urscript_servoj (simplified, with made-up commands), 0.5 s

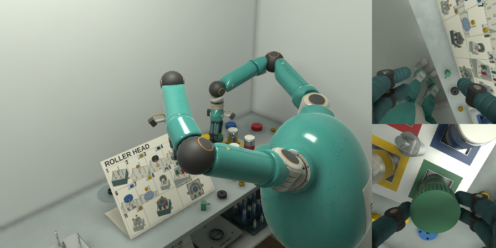R joints 112 69 -97 110 -75 75 142, 439 -203 136, 0 0 -100, -14 99 0, 49, tips 0 -33 145, 12 32 146, -12 33 147. L joints 128 85 -83 109 -58 103 10, 376 266 342, 0 1 -100, 72 -69 0, 56, tips 0 37 145, 12 -36 146, -12 -36 146. Torso joints 471. Base. Camera -179 1151 979, 44 -77 -46, -88 -48 -4
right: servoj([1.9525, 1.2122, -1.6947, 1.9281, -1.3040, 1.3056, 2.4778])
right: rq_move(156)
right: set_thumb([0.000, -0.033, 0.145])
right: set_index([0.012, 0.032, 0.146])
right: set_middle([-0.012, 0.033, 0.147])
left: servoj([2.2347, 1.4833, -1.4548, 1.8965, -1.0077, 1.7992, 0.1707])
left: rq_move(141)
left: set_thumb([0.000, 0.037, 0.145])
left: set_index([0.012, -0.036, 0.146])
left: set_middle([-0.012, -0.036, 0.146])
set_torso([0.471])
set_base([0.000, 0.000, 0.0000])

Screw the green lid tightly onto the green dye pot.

right: servoj([1.9686, 1.2014, -1.7379, 1.9142, -1.2877, 1.2805, 2.8959])
right: rq_move(186)
right: set_thumb([0.000, -0.014, 0.140])
right: set_index([0.012, 0.016, 0.142])
right: set_middle([-0.012, 0.016, 0.143])
left: servoj([2.2233, 1.4781, -1.4613, 1.8929, -1.0112, 1.7921, 0.1657])
left: set_thumb([0.000, 0.038, 0.145])
set_torso([0.473])
set_base([0.000, 0.000, -0.0001])
